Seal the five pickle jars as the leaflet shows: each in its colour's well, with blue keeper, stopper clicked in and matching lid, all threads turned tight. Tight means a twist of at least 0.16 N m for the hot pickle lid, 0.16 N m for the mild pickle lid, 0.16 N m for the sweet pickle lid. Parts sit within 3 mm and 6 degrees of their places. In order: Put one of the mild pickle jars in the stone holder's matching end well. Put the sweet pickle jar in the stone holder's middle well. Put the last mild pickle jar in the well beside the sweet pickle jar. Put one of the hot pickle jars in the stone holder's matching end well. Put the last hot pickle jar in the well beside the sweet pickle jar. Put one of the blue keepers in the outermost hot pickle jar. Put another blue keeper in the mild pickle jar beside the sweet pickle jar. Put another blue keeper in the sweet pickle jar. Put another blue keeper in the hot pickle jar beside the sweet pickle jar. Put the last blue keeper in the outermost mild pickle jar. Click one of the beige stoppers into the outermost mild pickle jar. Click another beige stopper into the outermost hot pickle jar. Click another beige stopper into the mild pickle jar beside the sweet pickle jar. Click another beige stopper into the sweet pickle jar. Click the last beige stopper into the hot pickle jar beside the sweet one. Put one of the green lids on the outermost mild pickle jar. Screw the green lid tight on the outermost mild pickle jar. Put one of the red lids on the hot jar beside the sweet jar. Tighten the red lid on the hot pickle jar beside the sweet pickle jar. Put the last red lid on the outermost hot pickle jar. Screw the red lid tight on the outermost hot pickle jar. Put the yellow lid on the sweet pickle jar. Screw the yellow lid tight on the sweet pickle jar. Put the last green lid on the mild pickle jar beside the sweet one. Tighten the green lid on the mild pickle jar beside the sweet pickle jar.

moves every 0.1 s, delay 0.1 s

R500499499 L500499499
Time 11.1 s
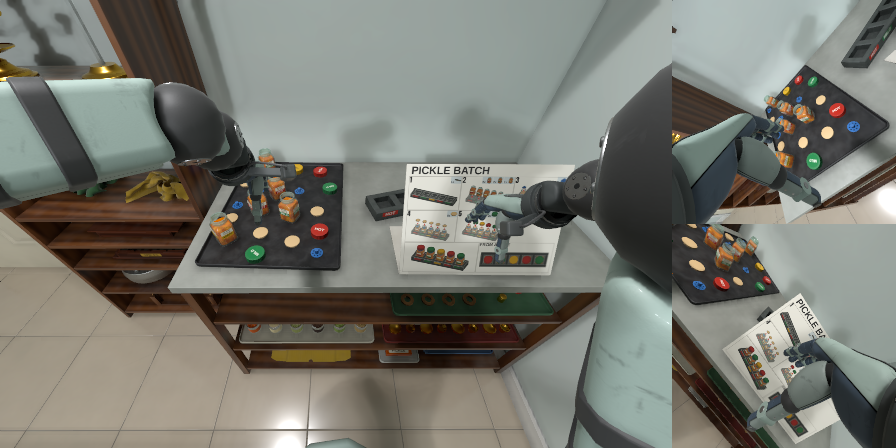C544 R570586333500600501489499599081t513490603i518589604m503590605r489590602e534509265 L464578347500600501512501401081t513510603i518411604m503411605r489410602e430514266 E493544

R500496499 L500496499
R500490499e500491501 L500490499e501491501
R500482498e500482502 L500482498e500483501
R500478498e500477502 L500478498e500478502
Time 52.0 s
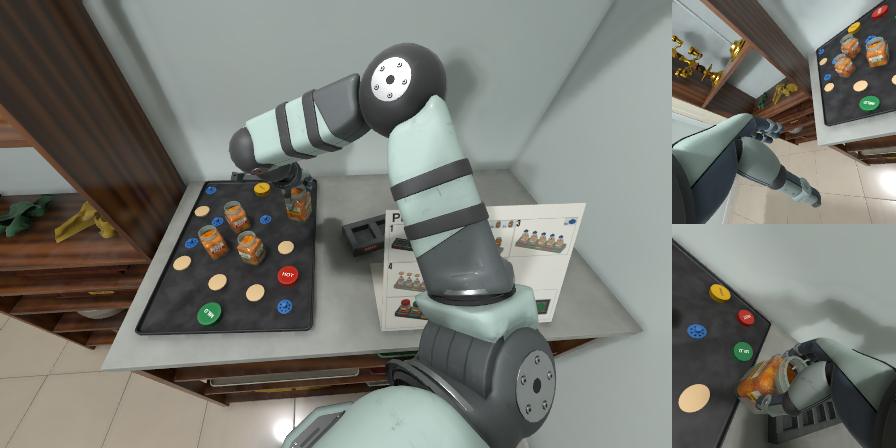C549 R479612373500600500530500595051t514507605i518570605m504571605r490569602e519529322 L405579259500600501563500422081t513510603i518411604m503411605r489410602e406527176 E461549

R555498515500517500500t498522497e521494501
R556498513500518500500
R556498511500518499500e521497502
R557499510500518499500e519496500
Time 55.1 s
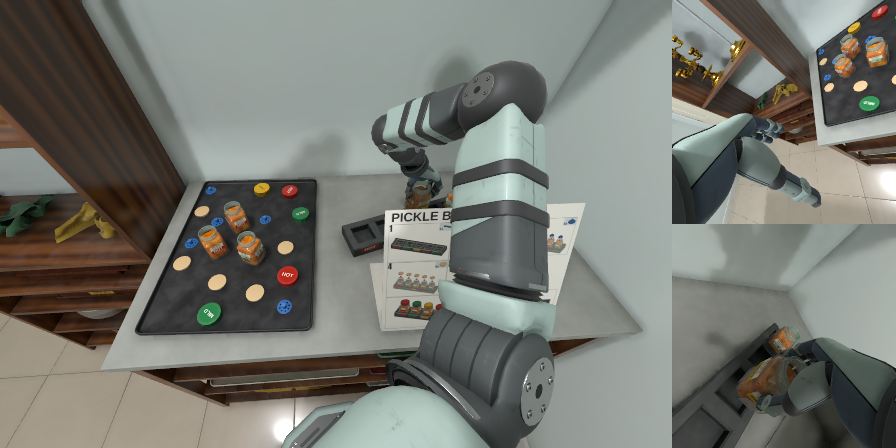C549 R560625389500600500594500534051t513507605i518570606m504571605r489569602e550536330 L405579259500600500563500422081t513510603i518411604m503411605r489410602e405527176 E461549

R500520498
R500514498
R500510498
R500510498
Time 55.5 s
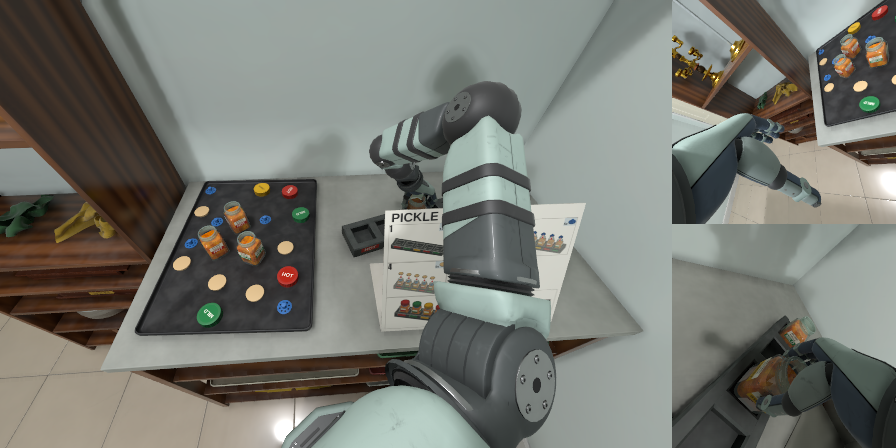C549 R560635389500600500594500534051t513507605i518570606m504571605r489569602e549542334 L405579259500600500563500422081t513510603i518411604m503411605r489410602e405527176 E461549

R499511498
R499510499
R500506499
hold
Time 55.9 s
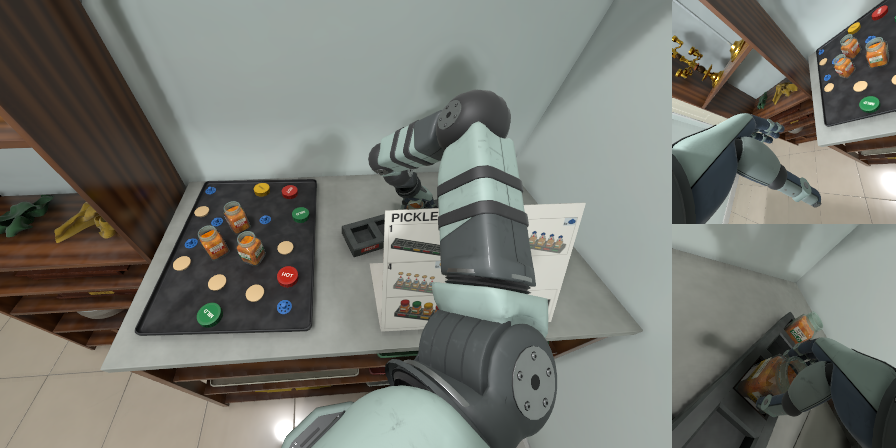C549 R560640389500600500594500534051t513507605i518570606m504571605r489569602e548545335 L405579259500600500563500422081t513510603i518411604m503411605r489410602e405527176 E461549

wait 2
Rt501517498i499491499m500495499r500497500
R499498498t500506500i500497500m500498500r500499500
Rt500499500i500501500m500501500r500501500
hold
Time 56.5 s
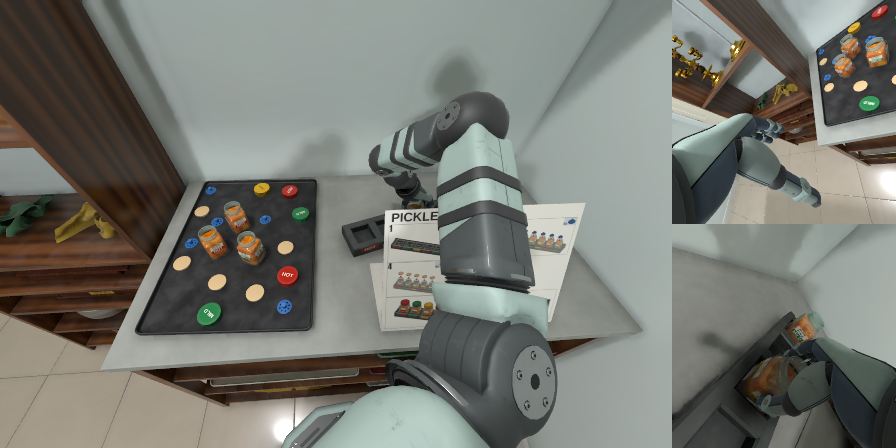C549 R560641389500600500594500534052t513507605i518571605m504572605r489570602e548545335 L405579259500600500563500422081t513510603i518411604m503411605r489410602e405527176 E461549

R500497499t500499500r500501500
R500495499t500499500i500501500m500501500r500501500
R500485499t500497500i500503500m500503500r500503500
R499474498t500494500i500507500m500507500r500508500
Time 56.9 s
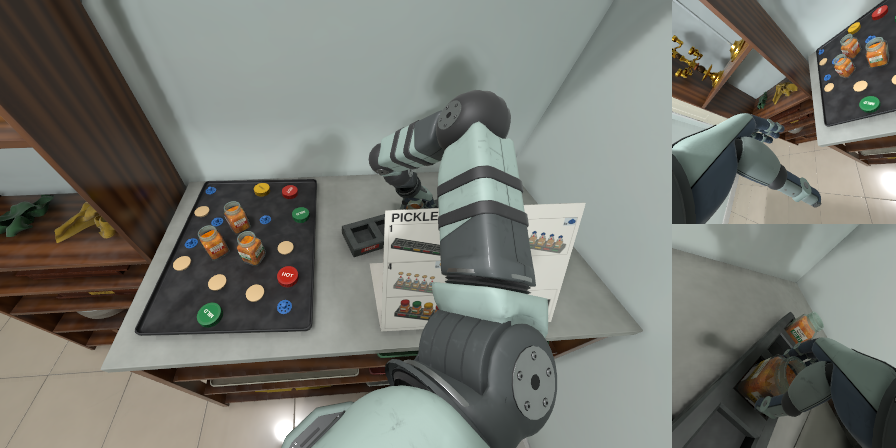C549 R560639389500600500594500534056t513505605i518573605m504573605r489572602e548545335 L405579259500600500563500422081t513510603i518411604m503411605r489410602e405527176 E461549

R493462497500499500500t500495500i500505500m500505500
R485457494500496500500
R469465490500493500500
R455481486500490500500e484486493
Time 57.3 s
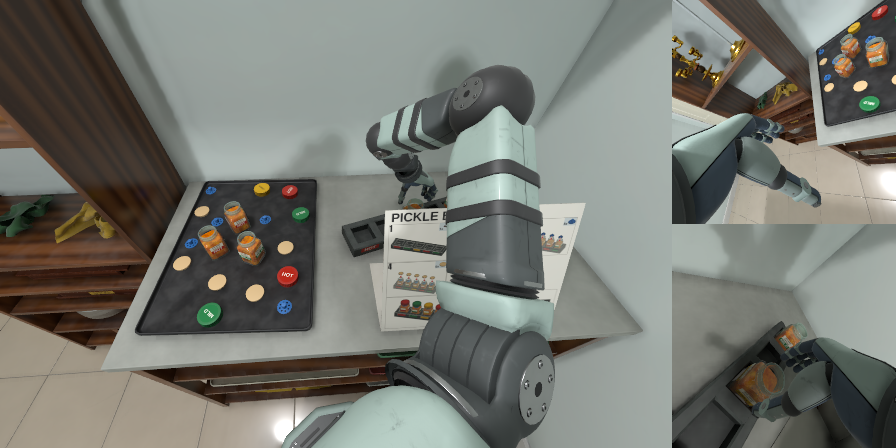C549 R556624388500600500593500538066t513500605i518579606m504578605r489579602e549536331 L405579259500600500563500422081t513510603i518411604m503411605r489410602e405527176 E461549

R446492484500489499500
R445498484500489499500
R444500484500488500500
R445499483500488501500
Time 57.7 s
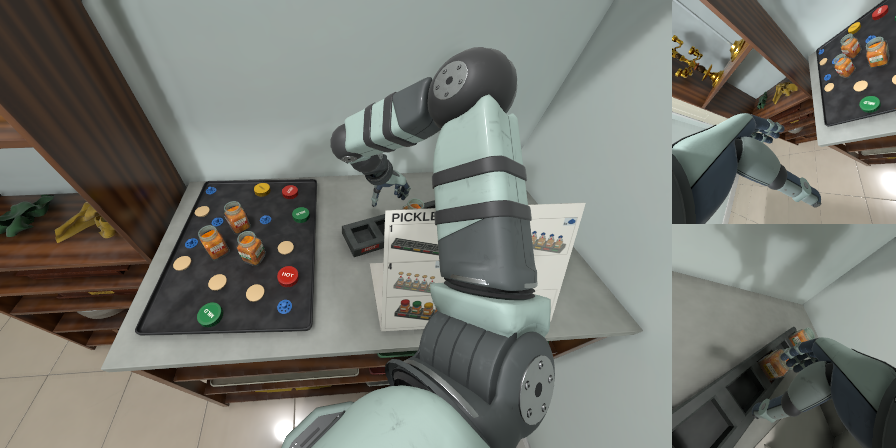C549 R534622382501600500586499552066t513500605i518579606m504578605r489579602e540531328 L405579259500600500563500422081t513510603i518411604m503411605r489410602e405527176 E461549

R445499483500488501500
R445499483500488500500
R445500484499488500500
R444500484499488500500
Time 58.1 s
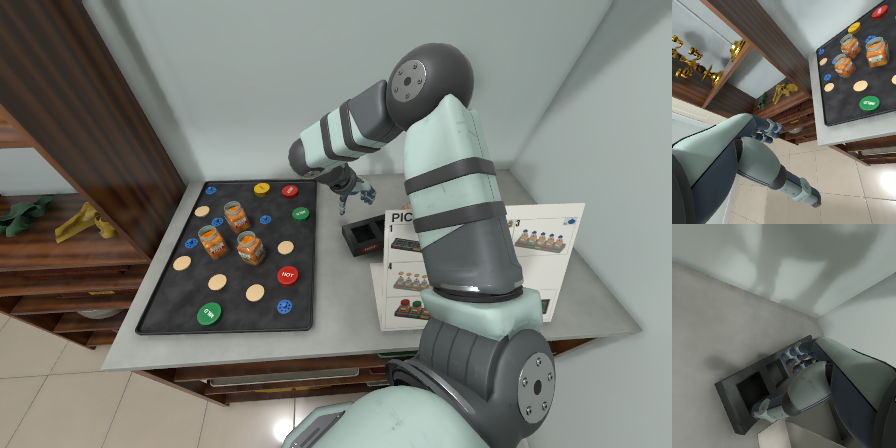C549 R510621375501600500575499566066t513500605i518579606m504578605r489579602e527529325 L405579259500600501563500422081t513510603i518411604m503411605r489410602e405527176 E461549

R445500484500489501500
R445499484500489501500
R445500483500488500500
R445500484500488500500
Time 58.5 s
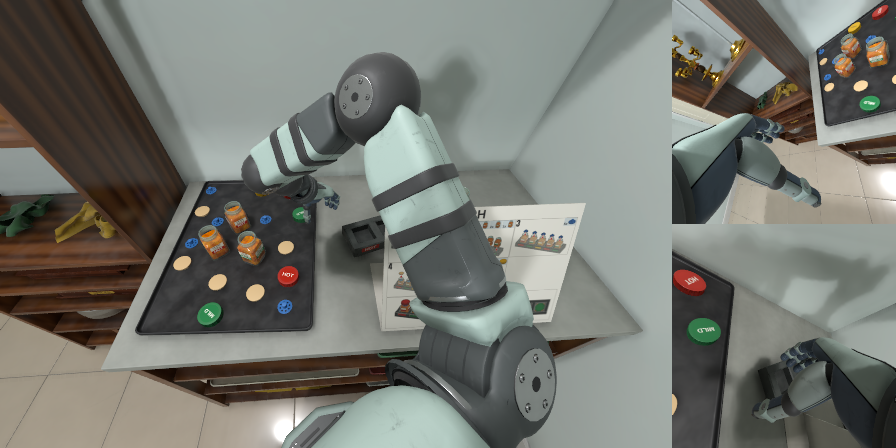C549 R487621369500600500563500577066t513500605i518579606m504578605r489579602e512530321 L405579259500600501563500422081t513510603i518411604m503411605r489410602e406527176 E461549

R446500484500488500500
R446499484500489501500
R445500484500488501500
R446500485500488501500
